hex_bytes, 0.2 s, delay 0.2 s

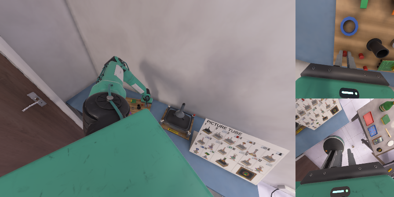R 493 304 -124, 1 100 0, 65 0 -76, 18. L -7 817 663, 4 99 15, -97 0 24, 15. Base. Head 59 47. Camera 843, 0 73 68, 100 0 0

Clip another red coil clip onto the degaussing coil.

800800800800800800D647DE76D7217F48077C9FFF800800800800800
